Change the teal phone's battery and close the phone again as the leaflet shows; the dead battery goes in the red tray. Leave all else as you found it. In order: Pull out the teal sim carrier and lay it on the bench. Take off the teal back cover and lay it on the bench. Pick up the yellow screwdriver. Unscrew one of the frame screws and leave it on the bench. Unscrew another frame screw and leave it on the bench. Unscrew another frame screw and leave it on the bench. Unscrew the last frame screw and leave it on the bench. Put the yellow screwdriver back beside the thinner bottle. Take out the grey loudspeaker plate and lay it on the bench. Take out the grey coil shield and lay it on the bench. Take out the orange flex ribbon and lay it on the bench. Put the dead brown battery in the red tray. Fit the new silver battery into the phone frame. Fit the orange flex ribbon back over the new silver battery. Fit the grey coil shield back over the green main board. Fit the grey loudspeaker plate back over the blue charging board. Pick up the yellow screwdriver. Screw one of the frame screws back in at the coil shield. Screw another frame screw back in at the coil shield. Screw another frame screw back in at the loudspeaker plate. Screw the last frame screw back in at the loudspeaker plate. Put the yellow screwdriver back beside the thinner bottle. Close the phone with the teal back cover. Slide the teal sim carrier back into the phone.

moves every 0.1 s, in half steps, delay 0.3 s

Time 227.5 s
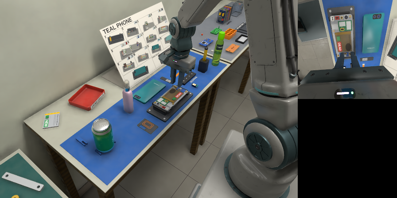C541 R531642422500600501422499562020e556518371

R496512480
hold
R499504498
hold
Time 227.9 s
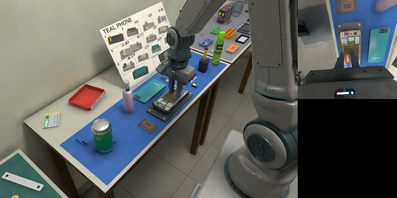C541 R529644416500600501422499562020e556516367

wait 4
R500508500
R500518500
R500520500
R500516500
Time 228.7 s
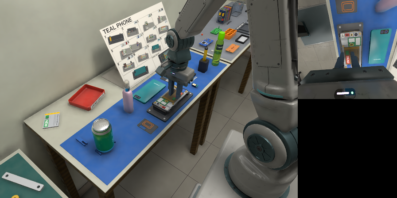C541 R529645415500600501422499562020e556517368

R500510500
hold
R501502502500500500480
hold
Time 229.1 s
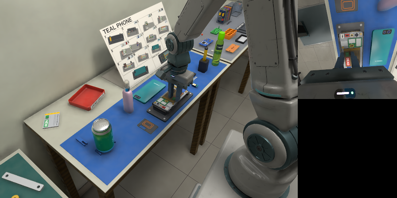C541 R529648415500600500422500562020e554518370

hold
hold
R500500500
R500496500
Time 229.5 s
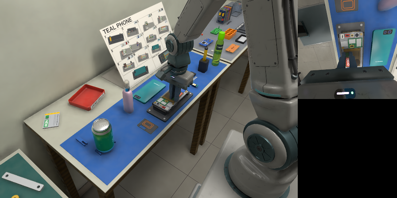C541 R529648415500600500422500562010e554518370

R500492500
R500484500
R500480500
R500482500
R500484500
hold
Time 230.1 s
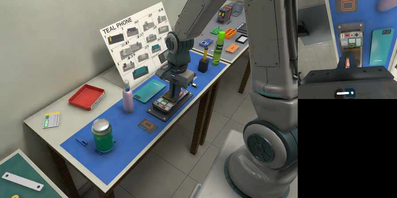C541 R529645415500600500422500562010e555517369

R500496500
hold
hold
R497488497
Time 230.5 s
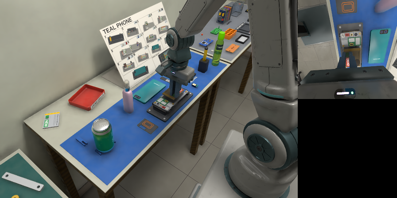C541 R529644415500600500422500562010e556516367

R492474494
R481450487500498500500
R472432482
R461414479500496500500
R451408476500496500500
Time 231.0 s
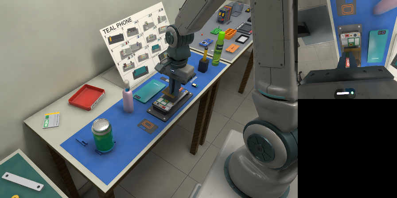C541 R527639414500600500422500562010e558514363

R436412478499494498500
R421424481499494498500
R407442487500492500500
R398460492498490501500
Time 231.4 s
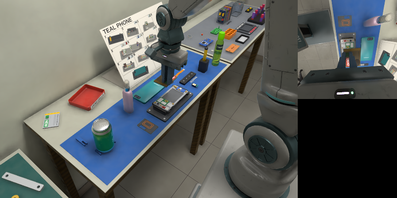C541 R517621410500600500420500560010e561511353

R392478497498490501500
R388490501498490501500
R388498504500492500500
R389502506500490500500
